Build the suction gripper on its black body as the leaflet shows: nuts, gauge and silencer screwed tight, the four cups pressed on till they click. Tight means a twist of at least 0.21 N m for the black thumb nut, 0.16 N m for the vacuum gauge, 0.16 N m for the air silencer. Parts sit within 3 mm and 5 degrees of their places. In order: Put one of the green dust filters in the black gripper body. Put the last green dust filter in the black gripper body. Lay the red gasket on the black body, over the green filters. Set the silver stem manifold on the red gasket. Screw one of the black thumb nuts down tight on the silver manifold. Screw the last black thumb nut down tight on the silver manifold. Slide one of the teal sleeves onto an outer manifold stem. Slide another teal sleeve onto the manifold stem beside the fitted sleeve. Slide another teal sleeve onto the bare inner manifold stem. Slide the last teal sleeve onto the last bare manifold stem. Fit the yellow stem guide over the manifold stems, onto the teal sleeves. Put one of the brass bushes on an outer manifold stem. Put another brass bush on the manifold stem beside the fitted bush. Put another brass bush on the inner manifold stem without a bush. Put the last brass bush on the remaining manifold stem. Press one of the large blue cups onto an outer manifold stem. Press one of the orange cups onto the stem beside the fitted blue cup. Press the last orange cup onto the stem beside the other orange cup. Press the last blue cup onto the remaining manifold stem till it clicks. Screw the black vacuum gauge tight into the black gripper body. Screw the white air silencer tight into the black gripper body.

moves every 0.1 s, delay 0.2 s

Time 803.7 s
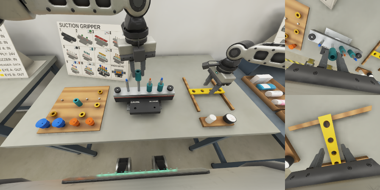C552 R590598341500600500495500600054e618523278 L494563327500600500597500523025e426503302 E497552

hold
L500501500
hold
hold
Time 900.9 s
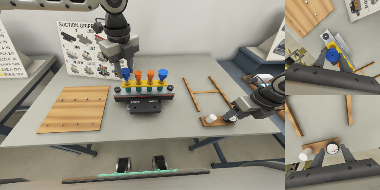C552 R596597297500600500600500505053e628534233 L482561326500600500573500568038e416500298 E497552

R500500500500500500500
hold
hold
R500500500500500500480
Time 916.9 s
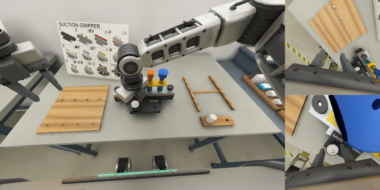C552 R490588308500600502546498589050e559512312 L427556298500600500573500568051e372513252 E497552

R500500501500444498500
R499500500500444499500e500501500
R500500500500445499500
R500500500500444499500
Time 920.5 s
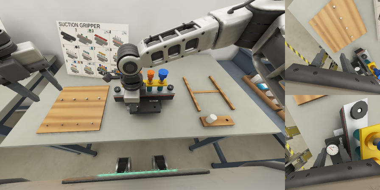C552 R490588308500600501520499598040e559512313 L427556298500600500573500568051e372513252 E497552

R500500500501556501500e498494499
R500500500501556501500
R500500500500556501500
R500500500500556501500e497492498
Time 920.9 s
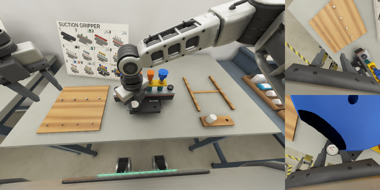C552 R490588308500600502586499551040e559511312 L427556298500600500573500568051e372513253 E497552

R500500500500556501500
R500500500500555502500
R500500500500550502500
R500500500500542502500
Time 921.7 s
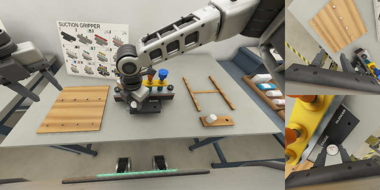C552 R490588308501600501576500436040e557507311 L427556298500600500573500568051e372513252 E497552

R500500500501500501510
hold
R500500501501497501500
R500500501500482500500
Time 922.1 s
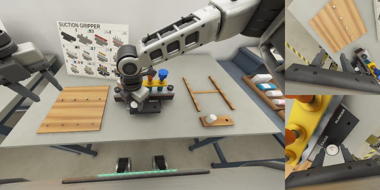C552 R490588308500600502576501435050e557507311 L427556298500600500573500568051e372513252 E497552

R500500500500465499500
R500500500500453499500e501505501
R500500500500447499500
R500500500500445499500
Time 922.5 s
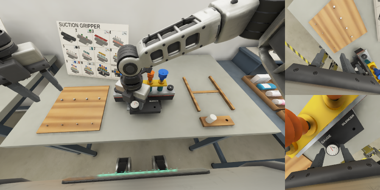C552 R490588308500600502597500475050e558508312 L427556298500600500573500568051e372513252 E497552

R500500500500444499500e501504501
R500500500500444499500
R500500500500444499500
R500501500500444499500e502505501
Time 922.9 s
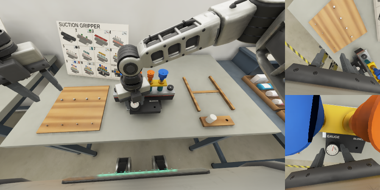C552 R490588308500600502583499555050e559511312 L427556298500600500573500568051e372513252 E497552

R499500500500444499500
R500500500501444499500
R500500500501445499500e500502500
R500500500500445499500
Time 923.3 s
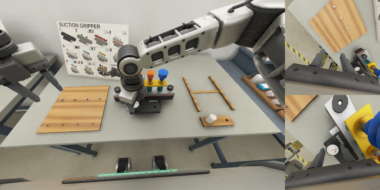C552 R490588308500600502515498599050e559513313 L427556298500600500573500568051e372513252 E497552

R500500500500444498500
R500500500500444499500e501504501
R500500500500444499500
R500500501501444499500
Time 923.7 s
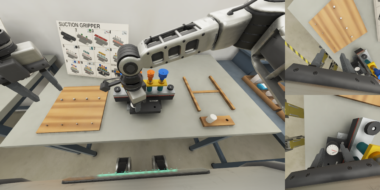C552 R490588308500600502437499578050e560515313 L427556298500600500573500568051e372513252 E497552

R500500500501445499500e501502500
R500500500500445499500
R500500500500444499500e500501500
R500500500500444499500
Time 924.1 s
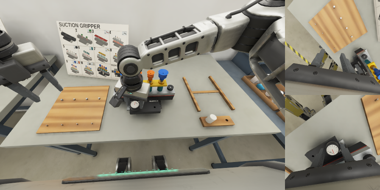C552 R490588308500600502400500506050e560516313 L427556298500600500573500568051e372513252 E497552

R500500500500445499500
R500500500500449499500
R500500500501457499500e500500500
R500500500500474499500
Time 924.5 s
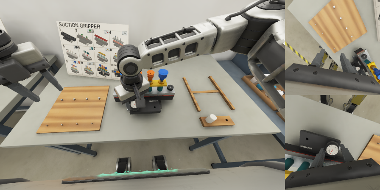C552 R490588308500600502427501432050e560518313 L427556298500600500573500568051e372513252 E497552

R500500500500491500500
hold
R500500500500501500483
R500500500
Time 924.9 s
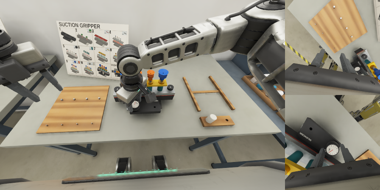C552 R490588308500600502444501417050e560517313 L427556298500600500573500568051e372513252 E497552

R500500500500500500500
hold
R500500500500503500500
R500500500500518500490
R500500500500535501500e500498500
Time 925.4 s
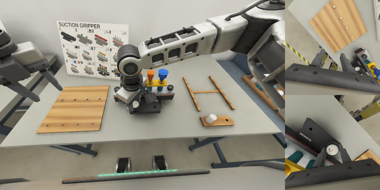C552 R490588308500600502444501417040e560517313 L427556298500600500573500568051e372513252 E497552

R500500500500547501500
R500500500500553501500e499495499
R500500500500555502500
R500500500500556502500
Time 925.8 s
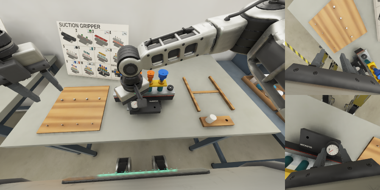C552 R490588308500600502409501459040e559516313 L427556298500600500573500568051e372514252 E497552

R500500500500556502500
R500500500500556503500e501495499
R500500500500556503500
R500500500501556502500
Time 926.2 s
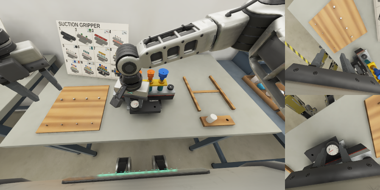C552 R490587308501600502408501540040e559514313 L427555298500600500573500568051e372513252 E497552

R500500500501556502500
R500500500501555502500e500495499
R500500500501555502500
R500500500501556501500
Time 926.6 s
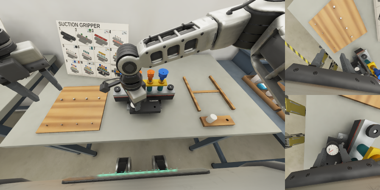C552 R490588308500600501468499595040e559513313 L427556298500600500573500568051e372513252 E497552

R500500500501556501500
R500500500501556501500e498493499
R500500500501556501500
R500500500501556501500
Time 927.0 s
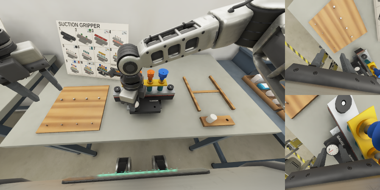C552 R490588308500600501549499587040e559512312 L427556298500600500573500568051e372513252 E497552

R500500500500556501500e499495499
R500500500500556501500
R500500500500556501500
R500500500500555502500e498493498
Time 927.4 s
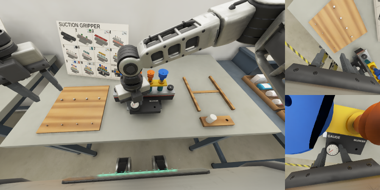C552 R490588308500600502597499523040e558510312 L427556298500600500573500568051e372513252 E497552

R500500500500550502500
R500500500500543502500
R500500500501526502500
R500500500501509502500
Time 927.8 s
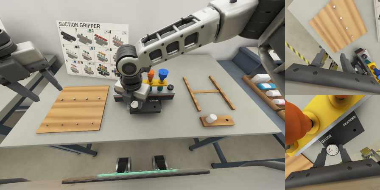C552 R490588308501600501585500448040e557507312 L427556298500600500573500568051e372513252 E497552

hold
R500500500501500501500
R500500500501500501510
hold
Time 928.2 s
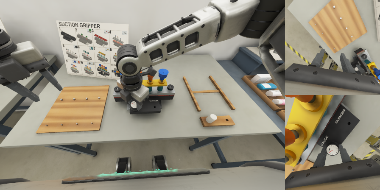C552 R490588308501600501576500436040e557507311 L427556298500600500573500568051e372513252 E497552

hold
hold
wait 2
R500500501500497500500
R500500501500482500500
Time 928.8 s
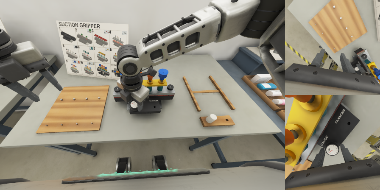C552 R490588308500600502577501436050e557507311 L427556298500600500573500568051e372513253 E497552

R500500500500465500500e502503501
R500500500500453499500
R500500500500447499500
R500500500500445499500e502505501
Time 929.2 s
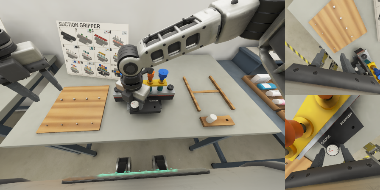C552 R490588308500600502594501467050e558509312 L427556298500600500573500568051e372513252 E497552

R500500500501445499500
R500500500501444499500
R500500500500444498500e501504501
R500500500500444498500
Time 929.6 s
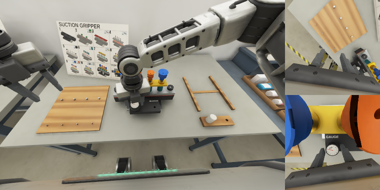C552 R490588308499600502589499546050e559512312 L427556298500600500573500568051e372513252 E497552

R499500500500444499500e499501500
R500500500500444499500
R500500500500445499500
R500500500500445499500
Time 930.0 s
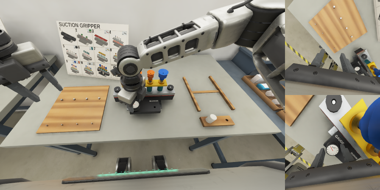C552 R490588308500600502525498597050e559512313 L427556298500600500573500568051e372513252 E497552

R500500500500444499500e500501500
R500500500500444499500
R500500500501444499500
R500500500501444499500
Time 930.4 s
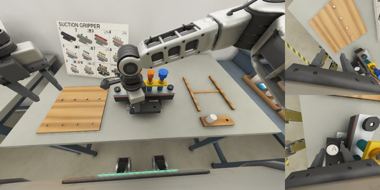C552 R490588308500600502445499584050e559514313 L427556298500600500573500568051e372513252 E497552

R500500500500444499500e499501500
R500500500500445499500
R500500500500445499500
R500500500500444499500
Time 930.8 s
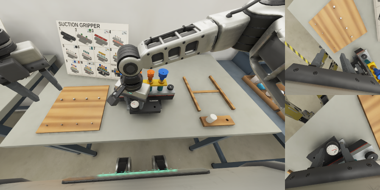C552 R490588308500600502401499516050e560515313 L427556298500600500573500568051e372513253 E497552

R500500500500445499500e500500500
R501500500500449499500
R500500500501457499500
R500500500500474500500
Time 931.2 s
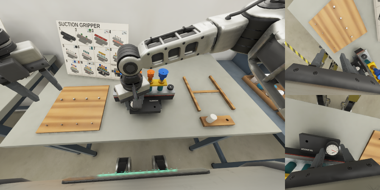C552 R490588308500600502421501439050e560516313 L427556298500600500573500568051e372513252 E497552

R500500500500491500500
hold
R500500500500500500483
R500500500500500500500
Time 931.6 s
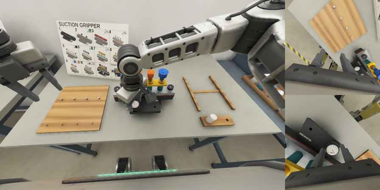C552 R490588308500600502444501417050e560517313 L427556298500600500573500568051e372513253 E497552

hold
hold
R500500500500503500500
R500500500500518500490
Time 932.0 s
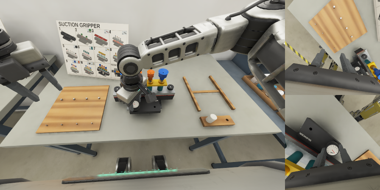C552 R490588308500600502445502417040e560517313 L427556298500600500573500568051e372513252 E497552

R500500500500534501500e500498500
R500500500500546501500
R500500500500553501500e499497500
R500500500500555502500
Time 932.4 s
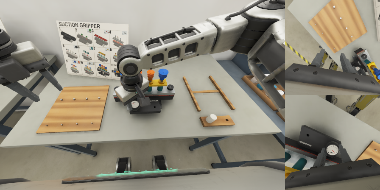C552 R490588308500600502414501449040e560517313 L427556298500600500573500568051e372513253 E497552

R500500500500556502500e500495499
R500500500500556502500
R500500500500556503500
R500500500500556503500
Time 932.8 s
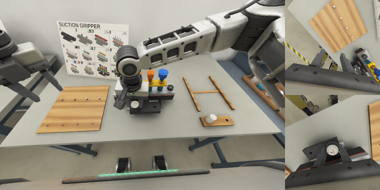C552 R490588308501600502404501529040e559515313 L427556298500600500573500568051e372513252 E497552

R500500500501556502500e500495499
R500500500501555502500
R500500500501555502500
R500500500501556502500e501497500
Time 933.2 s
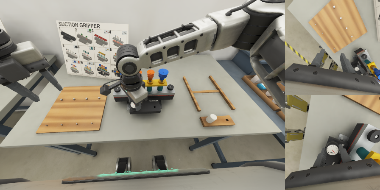C552 R490588308501600501457499590040e559514313 L427556298500600500573500568051e372513253 E497552

R500500500501556502500
R500501500501556501500e499494499
R500501500501555501500
R500501500500550501500
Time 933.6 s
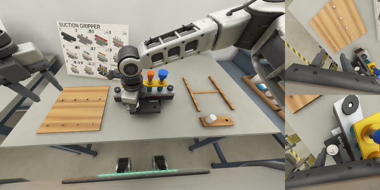C552 R490588308500600501538499592040e559513313 L427556298500600500573500568051e372513252 E497552

R500501500500544501500e498495499
R500500500500535500500
R500500500500528501500
R500500500500525501500
